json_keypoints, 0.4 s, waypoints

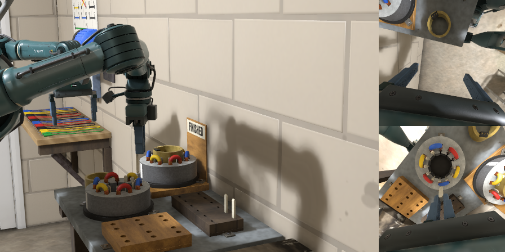R 442 -80 1020, 0 0 -100, 49 87 0, 9. L 348 268 1047, 2 1 -100, -100 0 -2, 110. Base. Camera -1 -1438 1367, 39 90 -20, 92 -40 -2
{"right": {"points": [442.2, -79.3, 1139.9, 435.1, -92.5, 1019.9, 449.3, -67.2, 1019.8]}, "left": {"points": [346.4, 267.4, 1166.9, 283.3, 268.4, 1045.9, 413.3, 268.5, 1048.0]}, "base": [0.0, 0.0, 0.000]}

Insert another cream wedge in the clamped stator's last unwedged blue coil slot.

{"right": {"points": [361.6, -12.2, 1120.5, 354.4, -18.9, 1000.5, 368.5, -4.6, 1000.5]}, "left": {"points": [346.4, 267.8, 1166.7, 283.4, 268.7, 1045.6, 413.4, 268.8, 1047.8]}, "base": [0.0, 0.1, 0.000]}
